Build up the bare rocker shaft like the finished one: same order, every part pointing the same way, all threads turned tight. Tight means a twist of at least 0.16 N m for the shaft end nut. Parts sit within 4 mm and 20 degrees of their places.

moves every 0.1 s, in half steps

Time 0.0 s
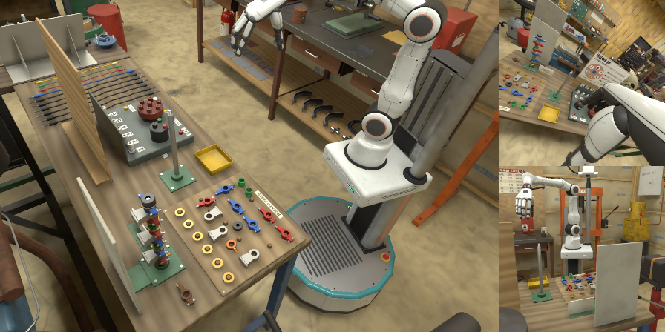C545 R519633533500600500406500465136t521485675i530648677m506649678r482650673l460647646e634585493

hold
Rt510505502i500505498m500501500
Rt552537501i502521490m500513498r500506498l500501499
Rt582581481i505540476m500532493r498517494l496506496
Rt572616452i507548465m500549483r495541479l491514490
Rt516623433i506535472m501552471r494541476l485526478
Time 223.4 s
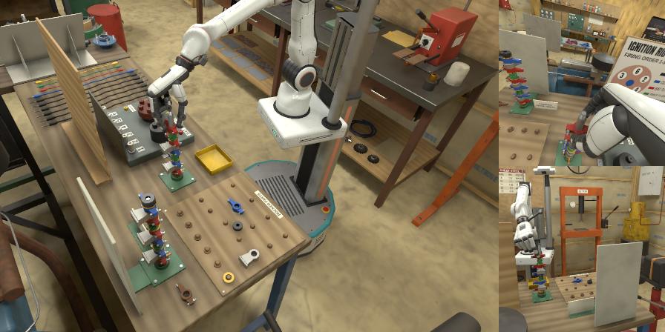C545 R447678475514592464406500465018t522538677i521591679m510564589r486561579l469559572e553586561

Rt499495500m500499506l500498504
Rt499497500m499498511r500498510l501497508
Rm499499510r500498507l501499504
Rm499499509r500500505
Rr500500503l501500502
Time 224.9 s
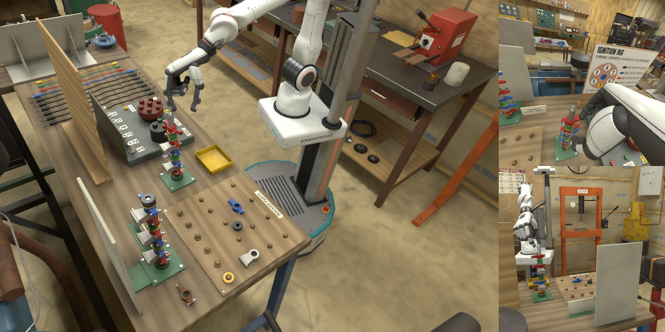C545 R457666485503592461400500492025t522534677i522599678m509562605r486557594l470555584e572585573

R575524478502522498500
R576530470502520498500
R576536460500518498500
R578542452500518498500
R577546444500518498500
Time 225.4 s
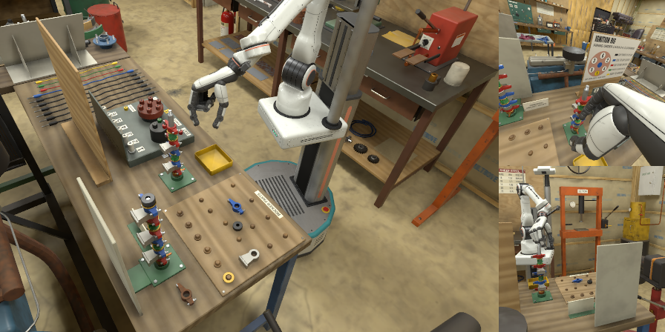C545 R479675474494592461401500514025t521534677i522599678m509562605r486557594l470555584e574586579

R575550438500516498500
R571552433500516498500
R570554429500514498500
R564554427500514498500
R560554425500514498500
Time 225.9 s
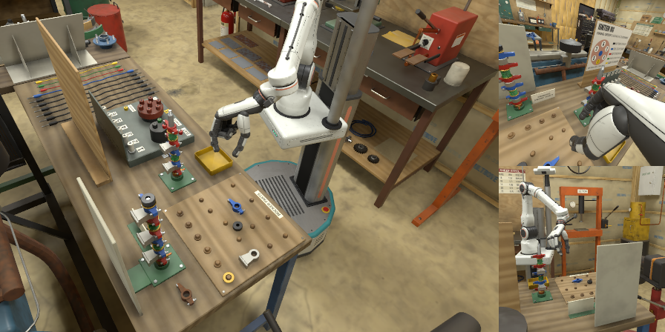C545 R495687458488592462404499528025t521534677i522599678m509562605r486557594l470555584e565585565

R556554423500512498500
R552554420500512498500
R548554420498512498500
R546552418498512498500
R542552416498512498500
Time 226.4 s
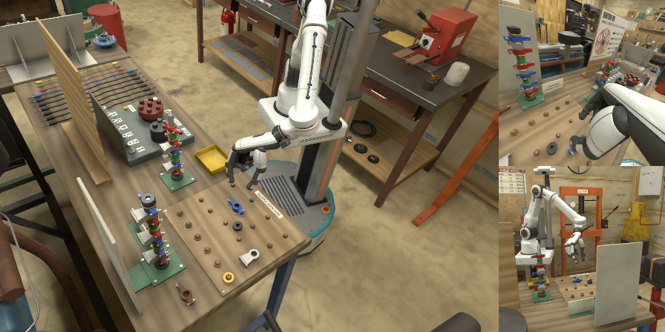C545 R510703433483592465409499542025t521534677i522599678m509562605r486557594l470555584e562591537

R538552414500510498500
R534552414498510498500
R532550411498512498500
R530548411498512500500
R528546409498512500500
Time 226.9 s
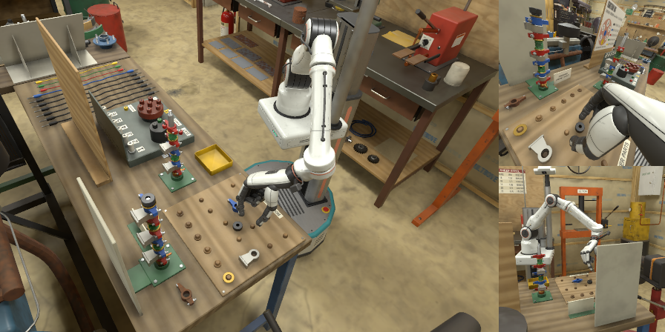C545 R518716412479592467415499552025t521534677i522599678m509562605r486557594l470555584e564608509

R526544411498512500500
R524540415498512500500
R520532429498510500500
R515522445496508500500
R507508470
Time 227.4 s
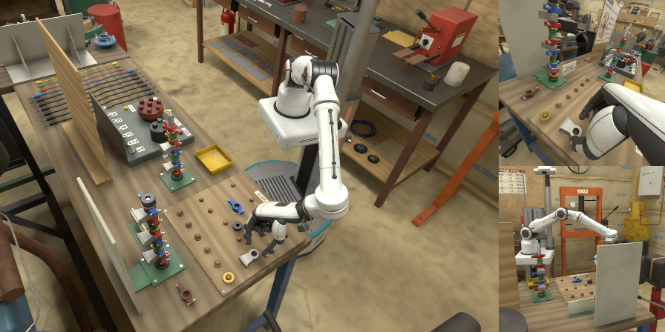C545 R525727390475592470422499562025t521534677i522599678m509562605r486557594l470555584e567632490

R502500492
hold
hold
R492506506
R484516507
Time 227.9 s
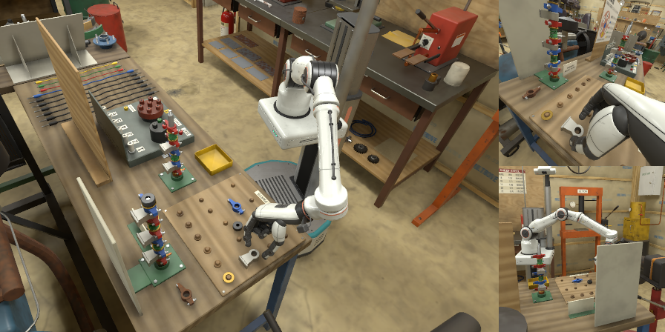C545 R524728390475592469421500562025t521534677i522599678m509562605r486557594l470555584e567633489

R488534507500500498500
R496544506
R500540504500500500500
R500524502
hold
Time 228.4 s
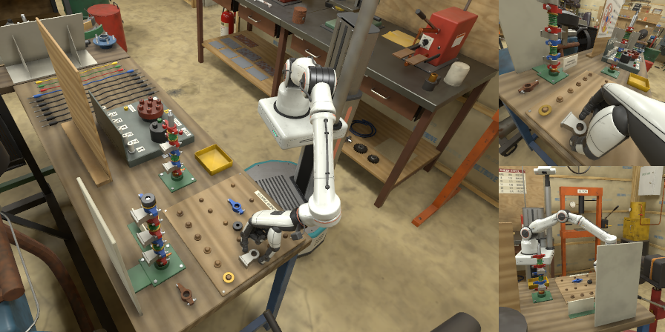C545 R522737390476592469421500562025t521534677i522599678m509562605r486557594l470555584e566637488

R502500502
hold
hold
R500498502t500503500i500496500
Rt500506500i500494500
Ri500494500
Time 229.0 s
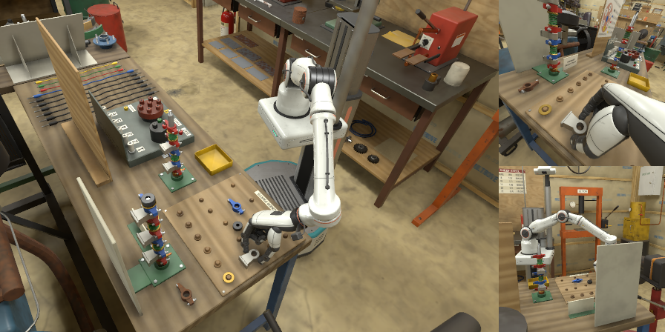C545 R522737390476592469421500561020t522538677i522595679m509562605r486557594l470555584e566637488

Rt500505500i500493500
Rt500505500i500493500
Rt499500500i500493500
Rt500506499i500493498m500500499r500500499
Rt501513496i502487495m500499495r500500496l500501497
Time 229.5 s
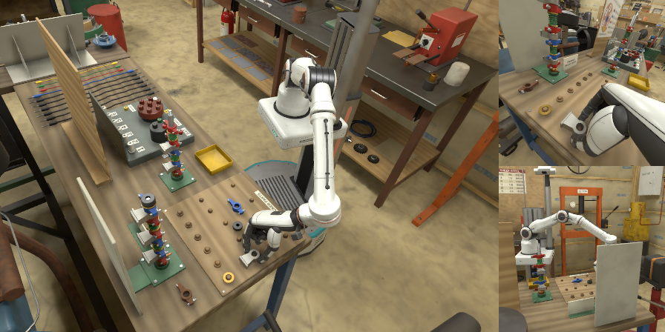C545 R522737390476592469421500561016t521539677i522590679m509562605r486557593l470555584e566637488

Rt501520494i502483494l501500496
R500496502i502484495m500500495r500500496l501501496
R500490502t501519495i502483495m500500495r499500496l501501496
R500486502r499500496
R500484502i503482495m500500496r500501496l500501497
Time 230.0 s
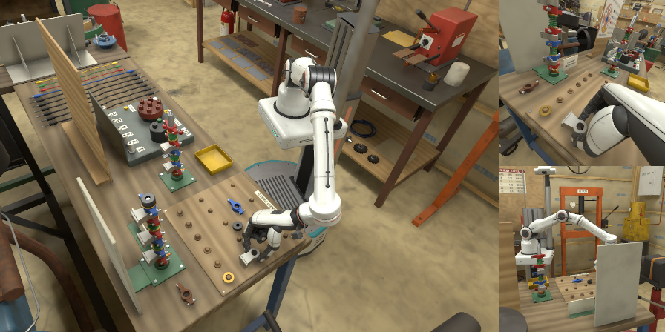C545 R522736390476592469421500561013t521541676i522590678m509562597r486557587l470557578e566636488

R500478502m500500496r500501496l500501497
R498466504
R491446512m500500496r500501496l500501497
R483428521500498500500m500500496l500501497
R474418539500496500500
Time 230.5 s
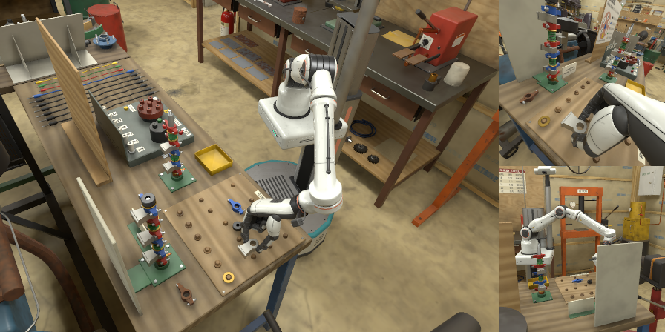C545 R520723393477592469420500560014t521541676i522590678m509562591r486558581l469559573e565629492

R467416556500494500500m500501498r499502498l500501498
R467420568500492500500
R468424573502492500500
R464426574502494502500
R460426572502494502500
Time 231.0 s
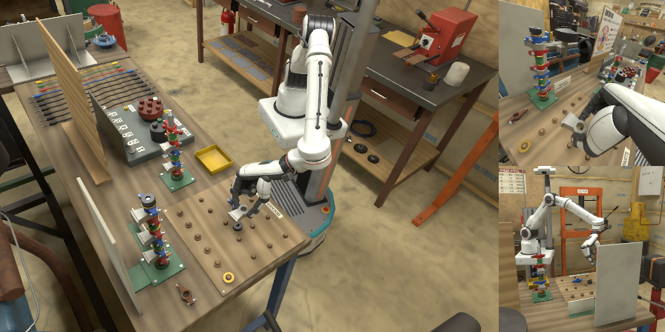C545 R511702411479592467416500554014t521541676i522590678m509563590r486560580l469559572e562606511

R456426572502494500500
R453428570500494500500
R449430570500494500500
R447432567502494502500
R443434567502496502500
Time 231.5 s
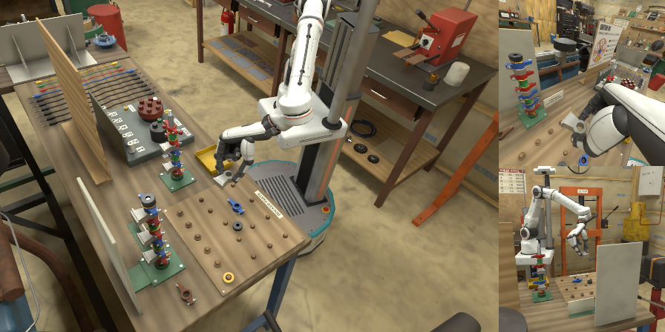C545 R497684429481592465412500548014t521541676i522590678m509563590r486560580l469559572e559592533

R441436565502496500500
R437436565500496500500
R433438565500496502500
R431440563500496502500
R431444563502496502500
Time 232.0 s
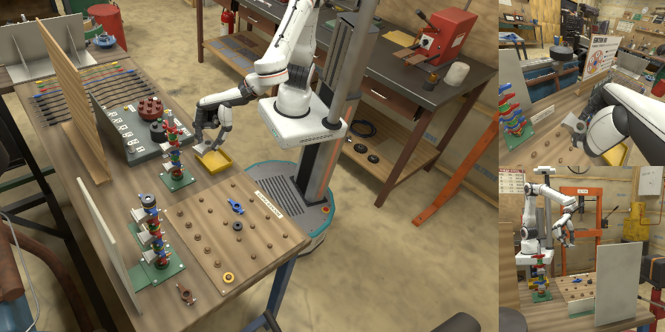C545 R479668446483592464410501544014t521541676i522590678m509563590r486560580l469559572e559587551

R429446565502496502500
R427450564500496502500
R425454564500496502500
R423460566500496502500
R423470568500494502500
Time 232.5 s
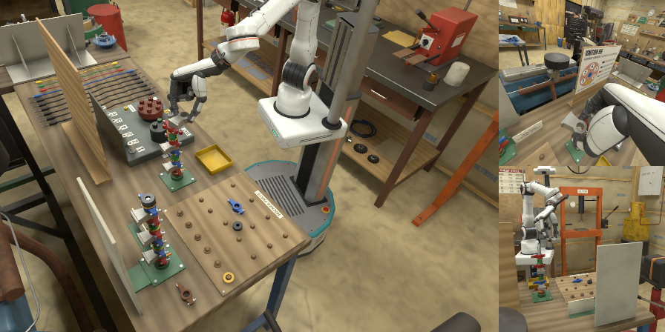C545 R459656463485592464408501539014t521541676i522590678m509563590r486560580l469559572e560585561

R426478570500494502500
R443492561500496502500
R462502546500498502500
R483504527
hold
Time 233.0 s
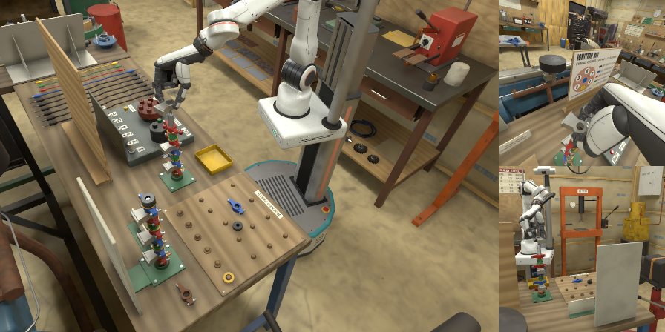C545 R448655475487592463406501535014t521541676i522590678m509563590r486560580l469559572e561585564

hold
hold
hold
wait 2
R502500502
hold
